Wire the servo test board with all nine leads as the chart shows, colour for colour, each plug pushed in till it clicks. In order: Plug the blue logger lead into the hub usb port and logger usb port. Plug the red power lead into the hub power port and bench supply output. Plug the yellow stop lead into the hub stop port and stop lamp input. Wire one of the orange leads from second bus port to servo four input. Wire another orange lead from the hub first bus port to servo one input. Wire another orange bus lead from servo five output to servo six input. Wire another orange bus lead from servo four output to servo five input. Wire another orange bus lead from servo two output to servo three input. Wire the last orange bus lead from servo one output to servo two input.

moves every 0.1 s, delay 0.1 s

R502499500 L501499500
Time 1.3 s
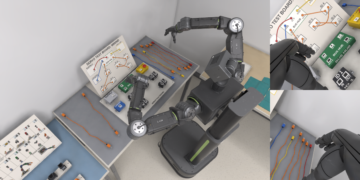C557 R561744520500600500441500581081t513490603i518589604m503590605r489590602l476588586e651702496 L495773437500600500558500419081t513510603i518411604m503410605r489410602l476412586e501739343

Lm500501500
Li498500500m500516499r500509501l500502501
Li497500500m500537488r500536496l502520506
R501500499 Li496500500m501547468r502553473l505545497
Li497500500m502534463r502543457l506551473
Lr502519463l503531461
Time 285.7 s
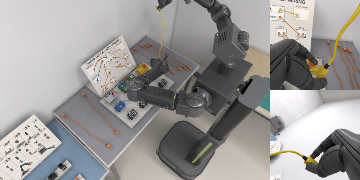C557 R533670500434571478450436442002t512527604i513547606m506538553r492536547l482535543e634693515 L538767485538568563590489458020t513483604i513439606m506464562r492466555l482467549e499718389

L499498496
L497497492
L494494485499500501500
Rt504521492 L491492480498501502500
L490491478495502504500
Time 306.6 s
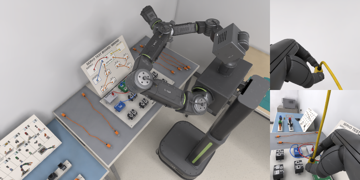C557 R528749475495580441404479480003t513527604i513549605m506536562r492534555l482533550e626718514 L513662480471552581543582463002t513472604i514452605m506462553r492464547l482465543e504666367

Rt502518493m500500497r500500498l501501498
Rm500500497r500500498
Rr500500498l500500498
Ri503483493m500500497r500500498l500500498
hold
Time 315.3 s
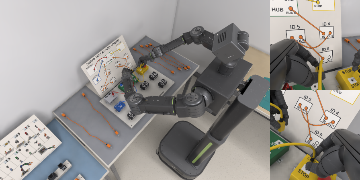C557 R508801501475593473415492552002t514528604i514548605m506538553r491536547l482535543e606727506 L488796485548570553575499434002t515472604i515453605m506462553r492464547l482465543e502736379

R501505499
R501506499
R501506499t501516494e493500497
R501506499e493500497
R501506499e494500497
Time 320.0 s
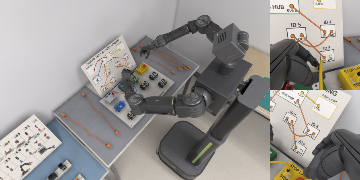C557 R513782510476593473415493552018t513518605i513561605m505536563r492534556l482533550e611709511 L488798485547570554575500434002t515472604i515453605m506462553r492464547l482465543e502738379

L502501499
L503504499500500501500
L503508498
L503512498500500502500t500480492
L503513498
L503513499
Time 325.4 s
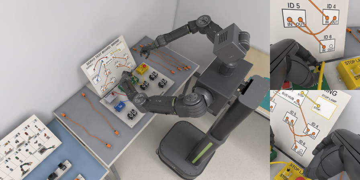C557 R514782510476593473415493551018t513518605i513561605m505536563r492534556l482533550e611709511 L488805486557567548573485433002t512472604i516453605m506462553r492464547l483465542e509745386

L502506497
hold
hold
L502505497t502483494i501517492m500500501r499500501
L502503497t502493498i500507497m500501504l499501503
L502501497t501505500i498493500m500502507r499501504l500501505
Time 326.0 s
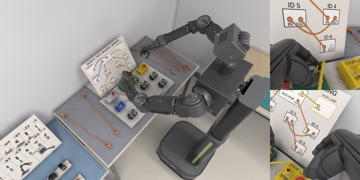C557 R514782510476593473415493551018t513518605i513561605m505536563r492534556l482533550e611709511 L488805486557567548573485434002t512472604i516452605m506463553r492464547l483465542e509746386

L502499497t500509500i497488500m500500505r500502505l499501505
L502499497t500510500i498488500m500500505l499501505
L502499497501500499500t500506500i498493500m500499504l498501505
L503499498500501501500t500502500i499498500r500500502
L503499498499503504500l498501505
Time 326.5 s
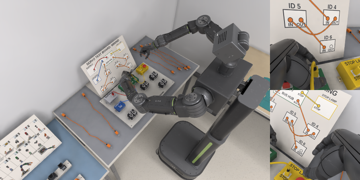C557 R513782510476593473415493551018t513518605i513561605m505536563r492534556l482533550e611709511 L488805485558566548573484434018t512482604i513440605m506463562r492466553l484468547e508745385

L503498499497506509500r500500502l498500505
L502498500495508512500l498499505
L503497501493509515500l498499504
L503496501492510517500
L503496501491510517500r500501501l499499501e494480512
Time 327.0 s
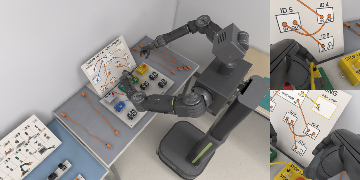C557 R513782510476593473415493551018t513518605i513561605m505536563r492534556l482533550e611709511 L489805485551577538569490428018t512482604i513440605m506463562r492466555l481467553e507742386

L503495501491511518500l501500499
L503495501491510517500l501500498
L503496501492510516500l501500498
L503497500493508513500l501500498
L502497500495506510500l501500498
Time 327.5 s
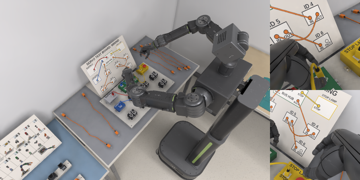C557 R513782510476593473415493551018t513518605i513561605m505536563r492534556l482533550e611709511 L489804486535591522559496420018t512482604i513440605m506463562r492467556l482467552e505734390

hold
hold
hold
hold
hold
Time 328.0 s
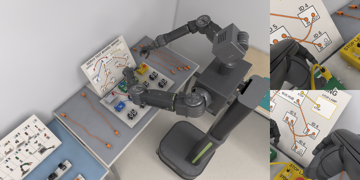C557 R513782510476593473415493551018t513518605i513561605m505536563r492534556l482533550e611709511 L489804486530594517556497417018t512482604i513440605m506463562r492467556l482467550e504732392

hold
L502500498
hold
hold
hold
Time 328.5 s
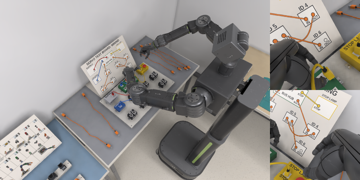C557 R513782510476593473415493551018t513518605i513561605m505536563r492534556l482533550e611709511 L489804486530594517556497417018t512482604i513440605m506463562r492467556l482467550e504732392

hold
L498492496
L494482494
L489468490
L486460488
L486462488e488479488
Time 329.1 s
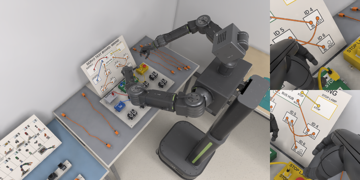C557 R513782510476593473415493551018t513518605i513561605m505536563r492534556l482533550e611709511 L486798484530594518556498417018t512482604i513440605m506463563r492467556l482467550e503730389

L490471491
L495483494
hold
hold
hold
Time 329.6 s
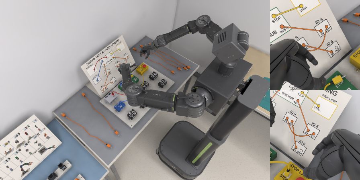C557 R513782510476593473415493551018t513518605i513561605m505536563r492534556l482533550e611709511 L483789482530594517556497417018t512482604i513440605m506463563r492467556l482467550e499723385

hold
hold
R500506497499500500500
R499515496497500500500
R498529494495500499500 L501499499
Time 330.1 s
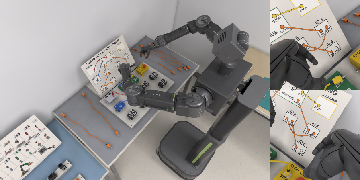C557 R513783510476593472415493551018t513518605i513561605m505536563r492534556l482533550e611709511 L483789481530594517556497417018t512482604i513440605m506463563r492467556l482467550e499723385

R498538494493500499500
R499538495494500498500e485525490
R499530497495500499500
R500519498
hold
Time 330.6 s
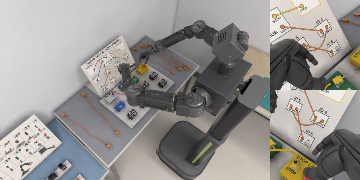C557 R512796508478591465414499551018t513518605i513561605m505536563r492534556l482533550e606717508 L483789482530594517556497417018t512482604i513440605m506463563r492467556l482467550e499723385

hold
hold
hold
R502500497500503500500
R501501496500506500500
R501503493500512499500
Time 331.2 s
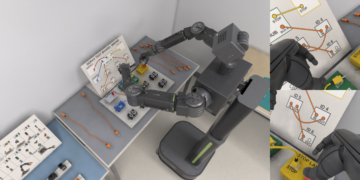C557 R512798508478591464415500552018t513518605i513561605m505536563r492534556l482533550e606719507 L483789481530594517556497417018t512482604i513440605m506463563r492467556l482467550e499723385

R500505491500517500500
R499506492500521500500
R498505493500523501500
R498505493500524501500
R498506492501524501500
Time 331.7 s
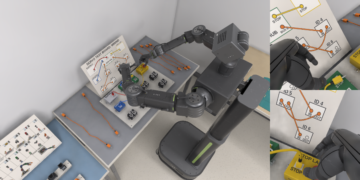C557 R511800506471591469428501569018t513518605i513561605m505536563r492534556l482533550e609727507 L483789481530594517556497417018t512482604i513440605m506463563r492467556l482467550e499723385

R497507491501521501500
R496507490501516501500
R496508491500510500500
R496508491500505500500
R497507493
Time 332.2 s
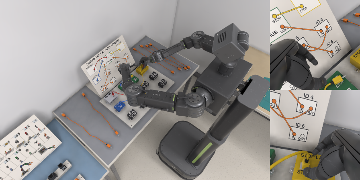C557 R510803503464591478449500586018t513518605i513561605m505536563r492534556l482533550e607735503 L483789481530594517556497417018t512482604i513440605m506463563r492467556l482467550e499723385

R499505495
R500502496
hold
hold
hold
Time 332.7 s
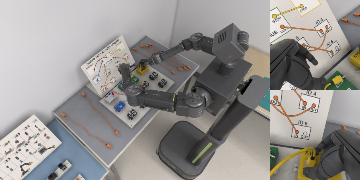C557 R509805501463591479450500587018t513518605i513561605m505536563r492534556l482533550e606737502 L483789481530594517556497417018t512482604i513440605m506463563r492467556l482467550e499723385

Rt500504500i500497500
Rt500506500i500495500
Rt500506500i500495500
Rt500506500i500495500
Rt500506500i500495500
Rt500505500i500495500
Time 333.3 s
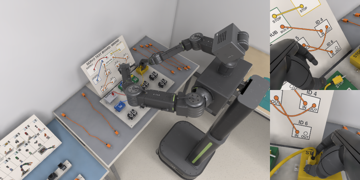C557 R509805501464591479450500587009t513524605i513555605m505536563r492534556l482533550e606737501 L483789481530594517556497417018t512482604i513440605m506463563r492467556l482467550e499723385

Rt500506500i500500499
Rt500504499i501495499
Rt501510496i502488496m500500498r500500498l500500499
Rt501513495i502485496m500500497l501500498
Rt501510497i501489497r500500497
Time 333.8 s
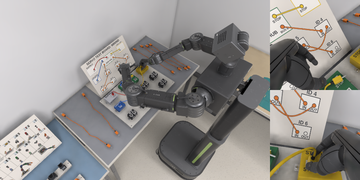C557 R509805501464591479450500587003t513529605i513553605m505536562r492534555l482533550e606737502 L483789481530594517556497417018t512482604i513440605m506463563r492467556l482467550e499723385

Rm500500497l501500498
R501499500r500500498l500500498
Rm500500497r500500498l500500498
hold
Rm500500497r500500498l500500498
hold
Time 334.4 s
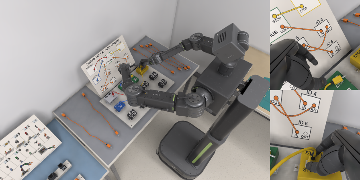C557 R508805501464591479450500587003t512529605i513552605m505537556r492533551l482533545e606737501 L483789481530594518556497417018t512482604i513440605m506463563r492467556l482467550e499723385

Rt502510497m500500498r500500498l500501498
hold
R501498499m500501498r500501498
R501497500
R500496500
R500495500500501501500
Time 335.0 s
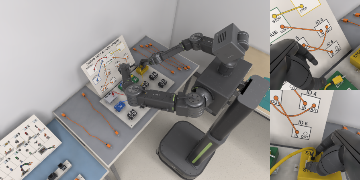C557 R508805501464591479450500587003t513529605i513552605m505537553r492534548l482534543e606737502 L483789482530594517556497417018t512482604i513440605m506463563r492467556l482467550e499723385

R501493500t502512495i502488496r500501499l500501499
R501493499t502515494i502487495
R501491499t503516493i503485494
R501490499t503518493i503483493r499501500
R501486500t504519492i504481492
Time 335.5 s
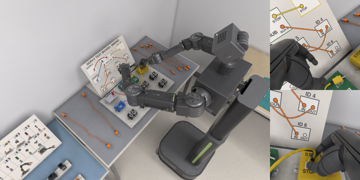C557 R508804501463591479451500587001t512530604i513551605m505537553r492535547l482535543e606736502 L483789482530594517556497417018t512482604i513440605m506463563r492467556l482467550e499723385

R502487499t502516493i503484493
R501484500t502515493i500485493e499489504
R502484500t502511495i498494497
R502485501t505513495i501491496
R502487501t506514494i502490495
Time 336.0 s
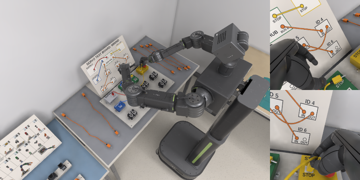C557 R508799501463590479451500587000t509538601i515539601m505537553r491536547l482535543e606733503 L483789481530594518556497417018t512482604i513440605m506463563r492467556l482467550e499723385

R502491500
R501494500t505513494
hold
Rt507513494
hold
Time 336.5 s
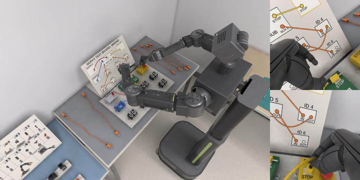C557 R508796501463590479451500587000t508540601i515537601m505537553r491536547l482535543e607732504 L483789482530594517556497417018t512482604i513440605m506463563r492467556l482467550e499723385

hold
hold
hold
hold
Rt507510495i501495497l500500501 L503502500500499500500
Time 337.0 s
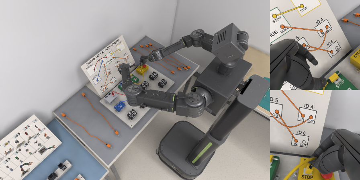C557 R508796501463590479451500587000t508540601i515537601m505537553r491536547l482535543e607732504 L483789481530594517556497417018t512482604i513440605m506463563r492467556l482467550e499723385

R502497500t505498500i499506502m500501503r500500502l500500502 L504506501500497500500
R502498500t505484503i498519504m500499508r501498507l501498505 L507512503501495500500
R502499500t505479503i497523504m500500506r500499505l501498506 L508518504501492500500
Rt506479503i498522504m500500503l500499503 L510523505502490500500
Rt501490501i499509501m500500502r500500502l500500501 L510526506502489500500
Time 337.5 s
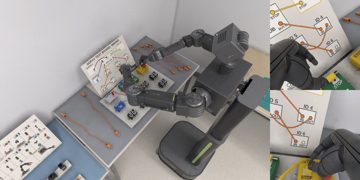C557 R508796501462590479451500587005t512527604i514552604m505537559r492534553l482533547e607732504 L484793482529594519560498420018t512482604i513440605m506463563r492467556l482467550e500725386

Rt500497500l500500501 L509526506502490500500
Ri500499500m500499502 L508525505502491500500
Rt500501500r500500501 L507522503
R502498499m500500501l500500501 L505519501501496501500
R504496501 L503515501
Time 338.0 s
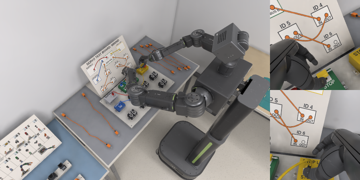C557 R508796501463590479451500587019t513518604i513561605m505536562r492534555l482533549e607732504 L487803485527593525570499429018t512482604i513440605m506463563r492467556l482467550e503731389

R507494503 L502513500
R510490506500498500500 L501509499
R512487508500495500500 L501506499
R512484512500490499500
R511484514500485499500
